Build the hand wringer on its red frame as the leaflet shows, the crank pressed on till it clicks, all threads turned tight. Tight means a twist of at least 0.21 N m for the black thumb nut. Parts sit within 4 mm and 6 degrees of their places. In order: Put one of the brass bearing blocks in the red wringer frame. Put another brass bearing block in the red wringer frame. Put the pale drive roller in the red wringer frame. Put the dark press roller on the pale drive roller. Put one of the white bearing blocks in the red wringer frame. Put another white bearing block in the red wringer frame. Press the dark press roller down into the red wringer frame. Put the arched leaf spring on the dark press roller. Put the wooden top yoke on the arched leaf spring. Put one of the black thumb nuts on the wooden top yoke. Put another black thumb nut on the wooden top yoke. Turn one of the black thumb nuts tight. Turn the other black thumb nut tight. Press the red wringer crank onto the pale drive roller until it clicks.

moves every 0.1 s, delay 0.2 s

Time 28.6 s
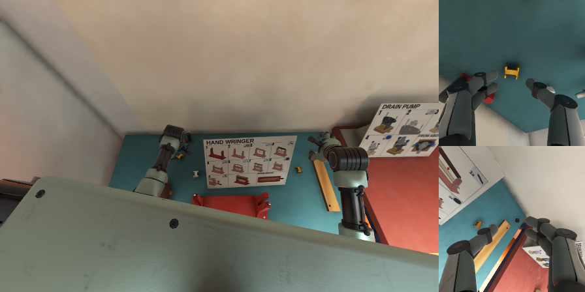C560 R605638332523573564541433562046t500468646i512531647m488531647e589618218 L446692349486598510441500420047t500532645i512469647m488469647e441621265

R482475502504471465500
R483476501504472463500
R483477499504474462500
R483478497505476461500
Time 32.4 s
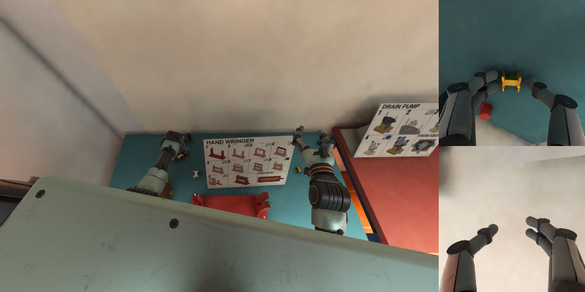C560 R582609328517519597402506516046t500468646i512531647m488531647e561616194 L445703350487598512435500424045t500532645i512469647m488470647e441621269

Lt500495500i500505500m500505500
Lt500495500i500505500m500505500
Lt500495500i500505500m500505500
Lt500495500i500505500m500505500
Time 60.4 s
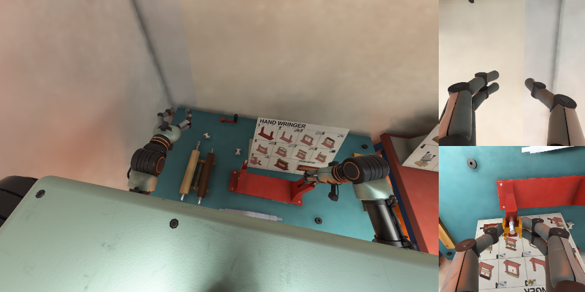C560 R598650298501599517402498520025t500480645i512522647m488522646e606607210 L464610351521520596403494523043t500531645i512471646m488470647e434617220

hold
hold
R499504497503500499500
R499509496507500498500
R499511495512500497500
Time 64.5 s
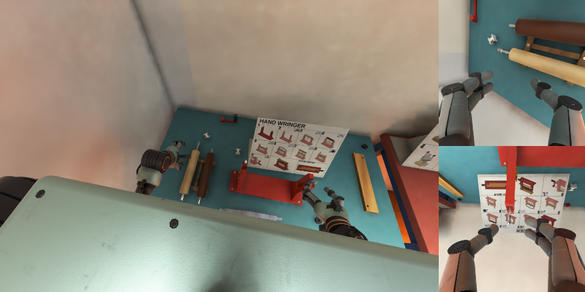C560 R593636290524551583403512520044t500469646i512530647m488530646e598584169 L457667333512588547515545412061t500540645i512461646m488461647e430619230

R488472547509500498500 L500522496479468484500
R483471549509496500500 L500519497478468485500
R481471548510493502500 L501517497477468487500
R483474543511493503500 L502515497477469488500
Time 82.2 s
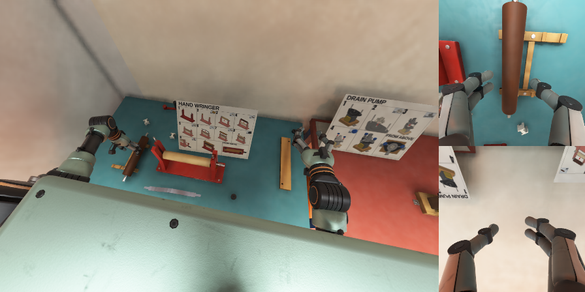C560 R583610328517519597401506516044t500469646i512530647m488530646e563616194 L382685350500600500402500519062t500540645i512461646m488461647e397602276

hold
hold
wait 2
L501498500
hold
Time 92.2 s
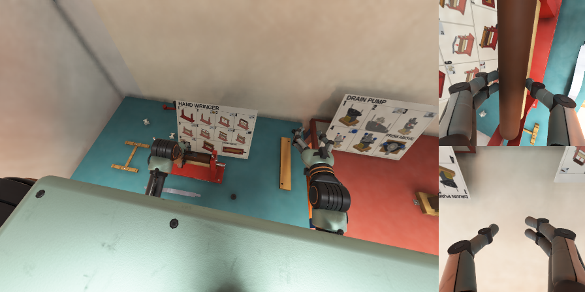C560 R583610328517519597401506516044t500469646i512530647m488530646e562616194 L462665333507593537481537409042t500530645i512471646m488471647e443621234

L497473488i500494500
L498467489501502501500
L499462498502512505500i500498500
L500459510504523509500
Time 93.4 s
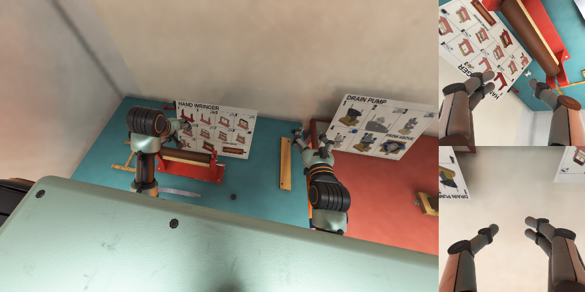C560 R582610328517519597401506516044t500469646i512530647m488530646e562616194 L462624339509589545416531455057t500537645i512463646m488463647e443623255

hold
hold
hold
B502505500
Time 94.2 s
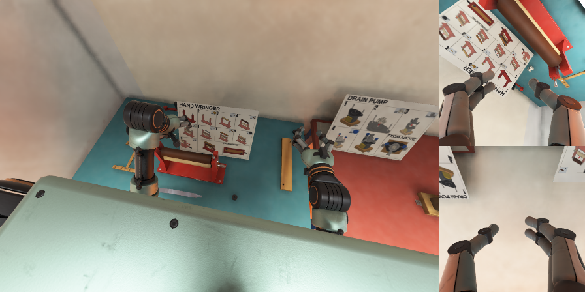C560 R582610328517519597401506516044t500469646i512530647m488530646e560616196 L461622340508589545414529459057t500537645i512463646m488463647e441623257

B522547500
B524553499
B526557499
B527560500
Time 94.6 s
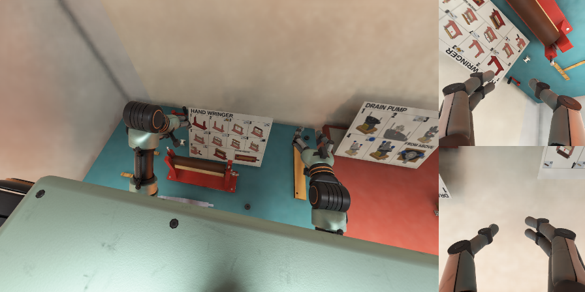C560 R582610328517519597401506516044t500469646i512530647m488530646e564616193 L462622340509589545414529459057t500537645i512463646m488463647e445623254

B528562500
B528560500
B527559500
B525555500
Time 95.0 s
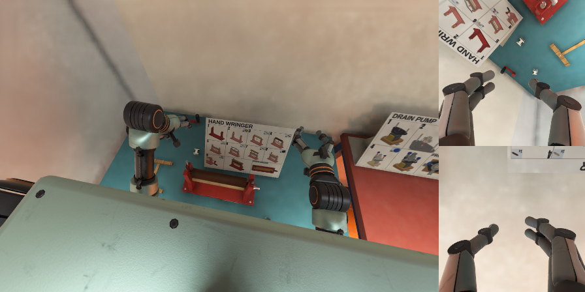C560 R583610328517519597401506516044t500469646i512530647m488530646e565616192 L462622340509589545414529459057t500537645i512463646m488463647e447623254

B522549499
B519542499
L503498496 B516535500
B513527500
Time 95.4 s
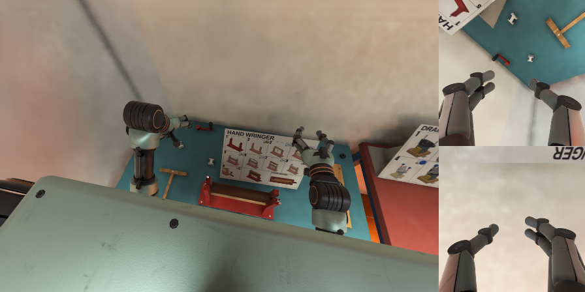C561 R583610327517519597401506516044t500469646i512530647m488530646e565616192 L462623339509589544414529459057t500537645i512463646m488463647e447623253

B508518500
B504508500
hold
hold
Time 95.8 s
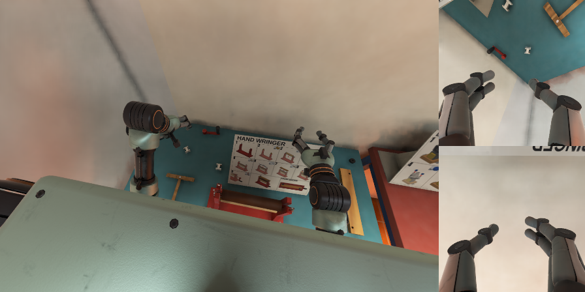C561 R583610327517519597401506516044t500469646i512530647m488530646e564616193 L462623339509589544414529459057t500537645i512463646m488463647e445623254

hold
hold
hold
hold
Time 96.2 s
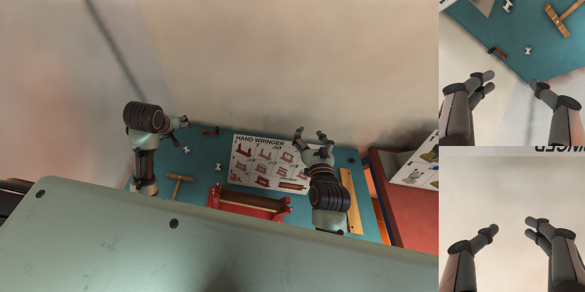C560 R582610328517519597401506516044t500469646i512530647m488530646e561616195 L462622340509589545414529459057t500537645i512463646m488463647e443623256

hold
hold
hold
L502514504495507504500t500495500i500505500m500505499
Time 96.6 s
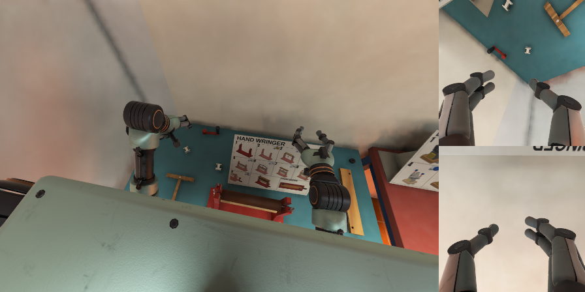C560 R583610328517519597401506516044t500469646i512530647m488530646e562616194 L462623340509589545414529459057t500537645i512463646m488463647e444623255

L502530511490515507500
L501544517486523510500t500499500i500501500m500501499
L498551521485529512500t500491499i500507499m500507499
L495553522486535512500t500499500i500502500m500502500
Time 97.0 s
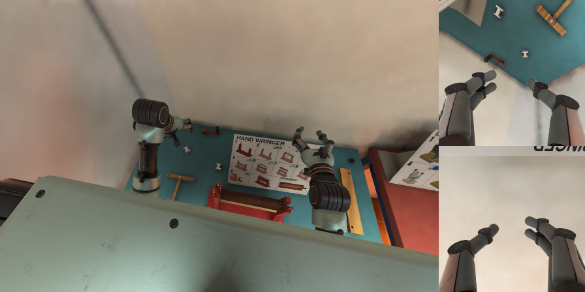C560 R582610328517519597401506516044t500469646i512530647m488530646e562616195 L462634344508595531405516474050t500534645i512467646m488467646e443622261

L492553521488538511500t500491498i500508499m500507499
L489552519491540508500t500503501i500499501m500499501
L486553519493542505500
L486552519496541503500
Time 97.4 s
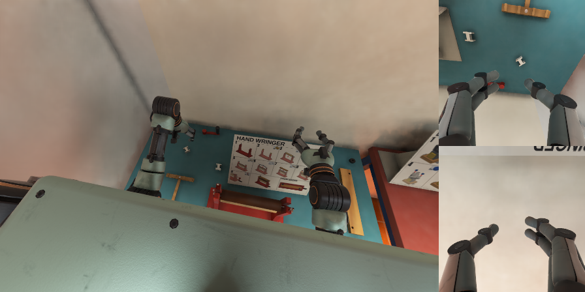C560 R582610328517519597401506516044t500469646i512530647m488530646e562616194 L460656352503599511402501521040t500528644i512472646m488471646e443620269

L487552517497540502500i500498500
L490546513498535501500
L493540509499529501500
L496531504500522502500
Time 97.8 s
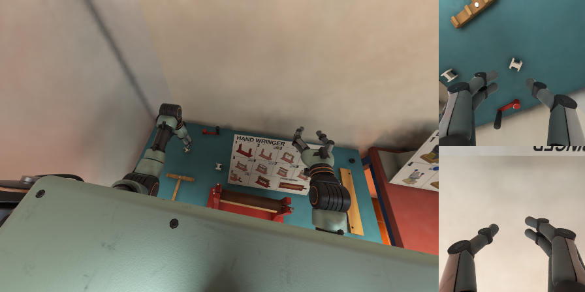C560 R583610328517519597401506516044t500469646i512530647m488530646e562616194 L454681360502600500435501576047t500533646i512469647m488469647e441616281

L499520501501515502500
L500509500501508501500
L500502499
hold
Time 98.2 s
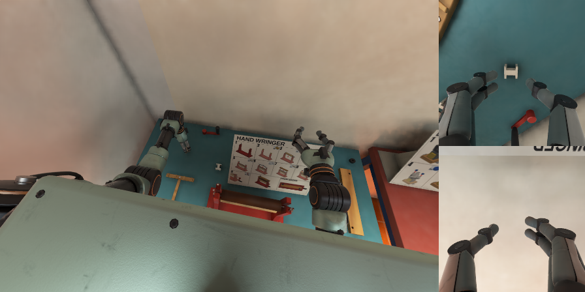C560 R582610327517519597401506516044t500469646i512530647m488530646e562616194 L453691362500600499455501589047t500533646i512469647m488469647e442615285

hold
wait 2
L500508498500496500500
L501516497500494500500
L501518498500495500500
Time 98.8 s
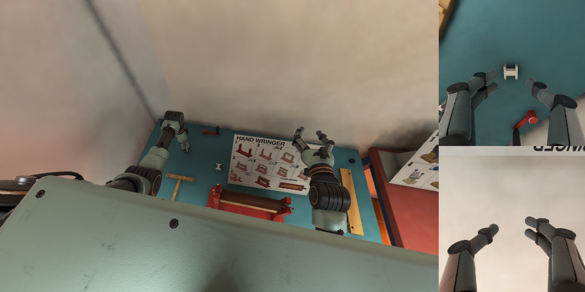C560 R582610328517519597401506516044t500469646i512530647m488530646e562616194 L453691362500600500456500590047t500533646i512469647m488469647e443615285

L501517499
L500513499
L500510499
L500505499
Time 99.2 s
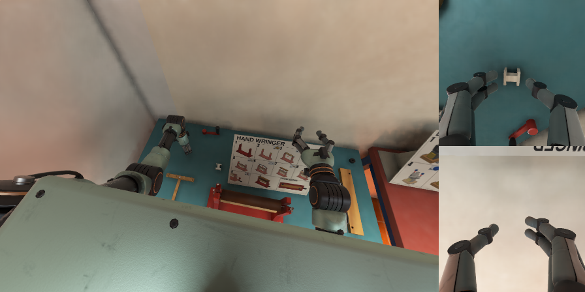C560 R582610328517519597401506516044t500469646i512530647m488530646e562616194 L453699361500600500450500587047t500533646i512468647m488469647e444614287

hold
hold
hold
R500503499496502507500t500499500i500502500m500502500 L500500499501501500500t500495500i500504500m500504500
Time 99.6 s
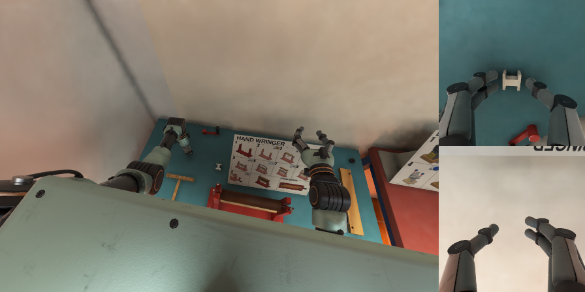C560 R582610328517519597401506516044t500469646i512530647m488530646e562616194 L453702361500600500450500587047t500533646i512468647m488469647e444613288

R501507499491505516500 L501501499i500505500m500505500
R501509499488508524500 Lt500495500i500505500m500505500
R500509499486511528500 Lt500495500i500505500m500505500
R500508498485514530500 Lt500495500i500505500m500505500
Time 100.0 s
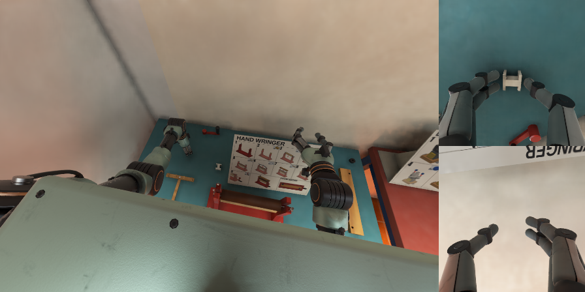C560 R583613328518530594403492521046t500468646i512531647m488531646e562617196 L453702361500600501451500587040t500529646i512472647m488472647e445613288

R500507497484516530500 Lt500495500i500505500m500505500
R500505496484519530500 Lt500495500i500505500m500505500
R501504497484521528500 Lt500495500i500505500m500505500
R501504498484522525500 Lt500497499i500502499m500502499
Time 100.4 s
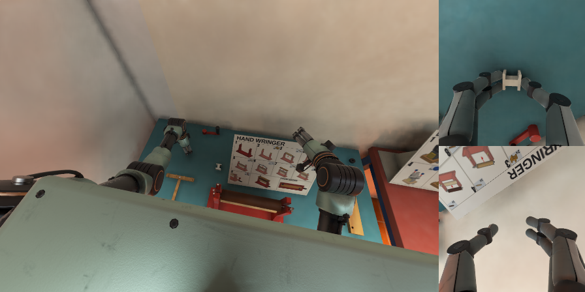C560 R583617327517558580421459546046t500468646i512532647m488531646e562621208 L454702361500600501451500587029t500523646i512477647m488477647e445613288

R502504498484524523500 L500498499t500491497i500506498m500506498
R501504498485524520500 L499491499t500486494i500510496m500510496
R499502498487522516500 L500482499t500484494i500512496m500512496
R498501497490518512500 L502474500500499501500
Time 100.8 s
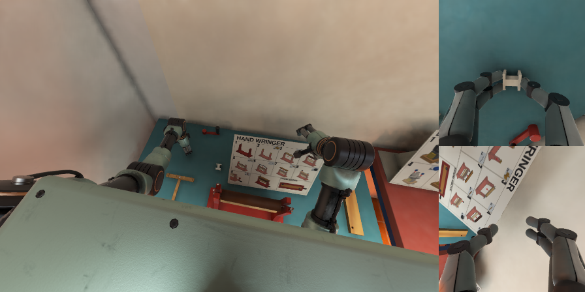C561 R583620325515581556465451580046t500468646i512532647m488531646e562623232 L453701361500600500451500587026t500521645i512478646m488479646e444614287

R497500497494512508500 L507467502500497501500
R498500497497507504500 L519459507500490501500
R500500498 L531455512500483500500
L537451516499478499500
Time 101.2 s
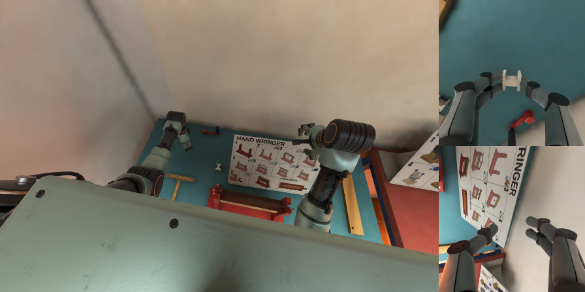C561 R582621324514589544488457590046t500468646i512532647m488531646e561622241 L457687363499600501445499584025t500521645i512479646m488479646e446615285

L537452516499476498500
L537452517499475498500
L536454516498476498500
L536452517498476499500
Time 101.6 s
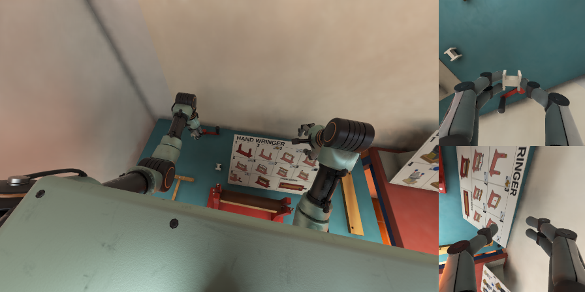C561 R582621325514589544488457590046t500468646i512532647m488531646e560622241 L473667370501600500420501560025t500521645i512479646m488479646e456610292

L535453516499477501500
L533456514500481502500
L529461511501485502500
L523469508501490501500
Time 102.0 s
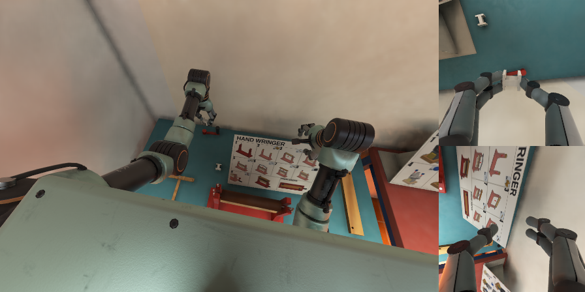C561 R582621324514589544488457590046t500468646i512532647m488531646e560622241 L487649377501600499406502533025t500521645i512479646m488479646e464602300

L516479505501494501500
L507489501
hold
hold
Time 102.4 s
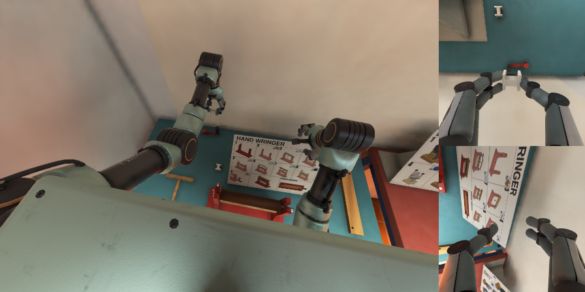C561 R582621324514589544488457590046t500468646i512532647m488531646e560622241 L496638380499600500402499520025t500521645i512479646m488479646e472594305

hold
hold
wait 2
R499499500
hold
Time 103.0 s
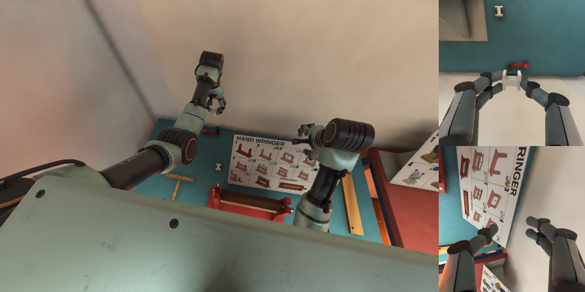C561 R582621324514589544488457590046t500468646i512532647m488531646e560622241 L496638380499600500402499520025t500521645i512479646m488479646e472593305

L499499499500499500500
hold
hold
B498503502
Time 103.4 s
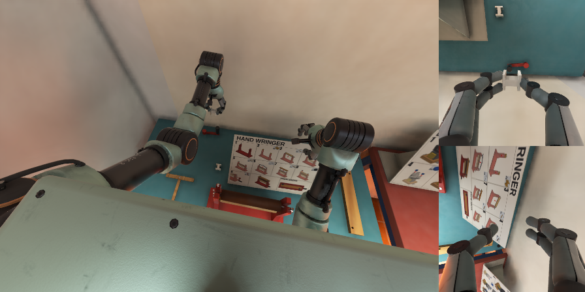C561 R582621325514589544488457590046t500468646i512532647m488531646e560622241 L496638380499600500402499519025t500521645i512479646m488479646e472593305

B492511508
R498498498 B484523517
B477534525
R490495496500500499500 B471542531
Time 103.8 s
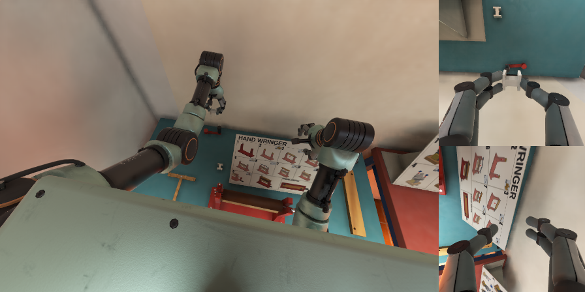C561 R581621324514589544489457590046t500468646i512532647m488531646e559622240 L495638380498600500402498519025t500521645i512479646m488479646e472593305

B467548535
B465549536
B467546535
B472540530
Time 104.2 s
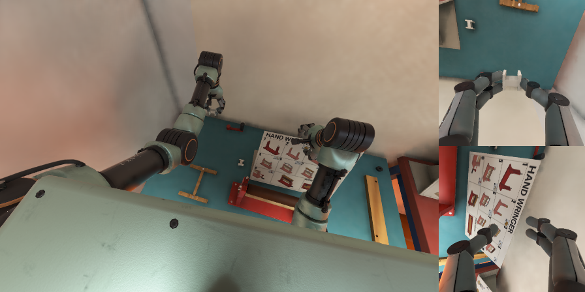C561 R582620324514589544488458590046t500468646i512532647m488531646e563622241 L495638380499600500402499519025t500521645i512479646m488479646e477594306

B478533525
B485521517
B493510508
hold
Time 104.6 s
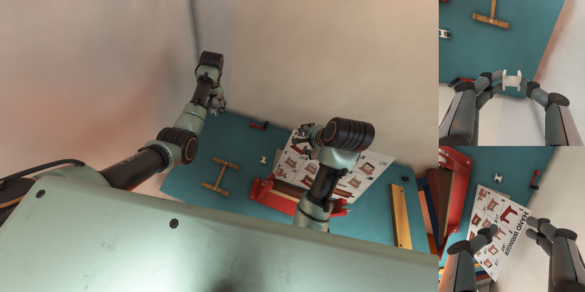C560 R583620325515589544488458590046t500468646i512532647m488531646e564622242 L496638381500600500402500519025t500521645i512479646m488479646e476593307

hold
hold
hold
hold
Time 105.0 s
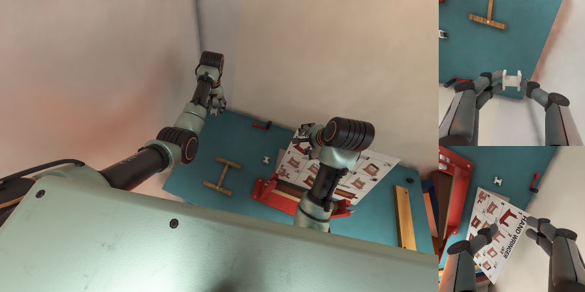C561 R582621325514589544488458590046t500468646i512532647m488531646e560622241 L496638380499600500402499519025t500521645i512479646m488479646e472593305

hold
hold
hold
R501500500
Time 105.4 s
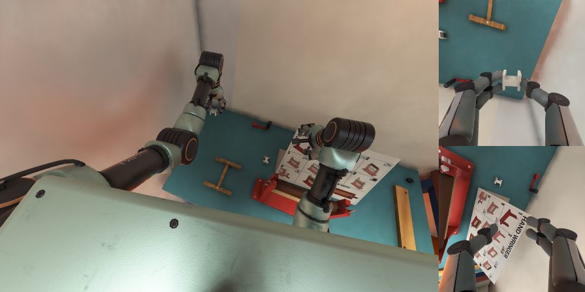C560 R583620325514589544488458590046t500468646i512532647m488531646e561622241 L496638380499600500402499519025t500521645i512479646m488479646e473594305

R500500500
R499510505497493499500
R499524514493485497500
R498539521489480498500
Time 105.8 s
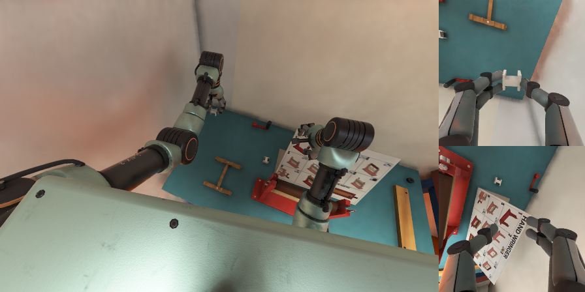C561 R582621325514589543487458590046t500468646i512532647m488531646e560622241 L496638380499600500402499519025t500521645i512479646m488479646e472593305

R496552526486478502500
R491554524485487507500
R486552519484500511500
R482550513483515509500
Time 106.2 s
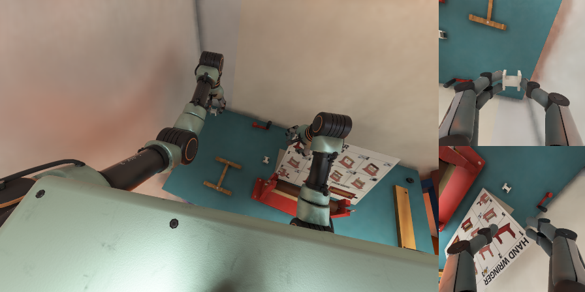C561 R580643336501597526462476589046t500468646i512532647m488531646e565620249 L496638380499600500402499519025t500521645i512479646m488479646e472593305

R481551509483527505500
R482554507486533500500
R487555507490532495500
R492554507495529495500
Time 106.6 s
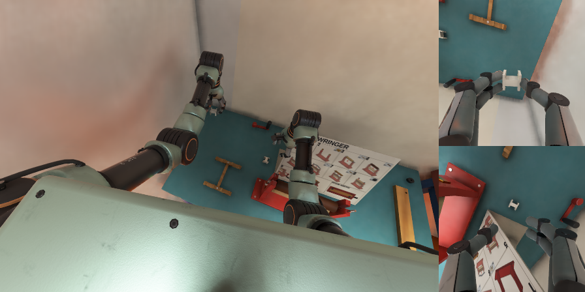C561 R574664340496600504489495599046t500468646i512532647m488531646e563616258 L496638380499600500402499519025t500521645i512479646m488479646e472594305

R496547507500524497500
R499536505502519500500
R501523503503514501500
R501512501503508501500
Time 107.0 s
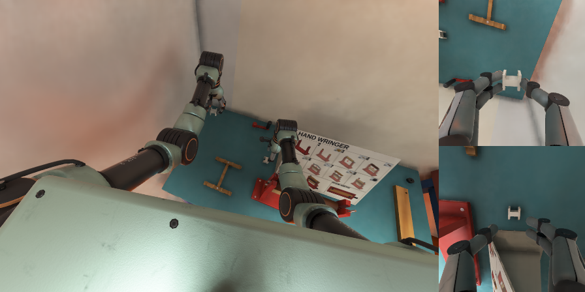C561 R571686343501600497530502595046t500468646i512532647m488531646e560612266 L496638380499600500402499519025t500521645i512479646m488479646e472594305

R500504500
hold
R500499499500500500500
hold
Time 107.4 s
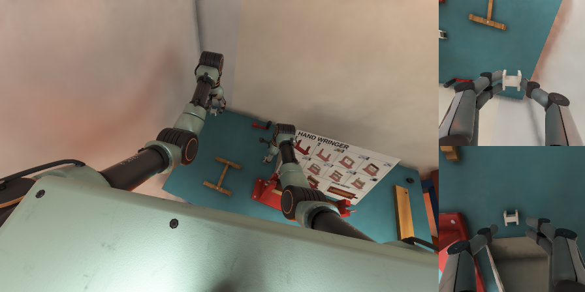C561 R571691344500600500539500592046t500468646i512532647m488531646e561611268 L496638380499600500402499519025t500521645i512479646m488479646e472594305

hold
R499507498500497499500
R498515497500495499500
R498517498
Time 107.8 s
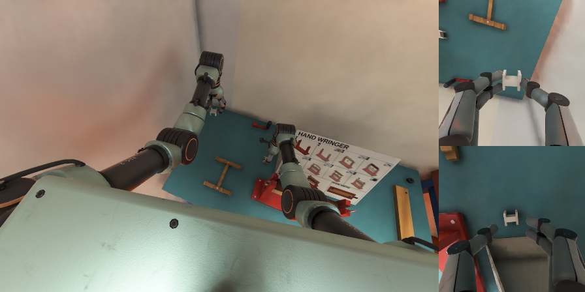C561 R571692344500600500539500592046t500468646i512532647m488531646e561611268 L496638380499600500402499519025t500521645i512479646m488479646e472594305

R500515499
R500512499
R500510498
hold
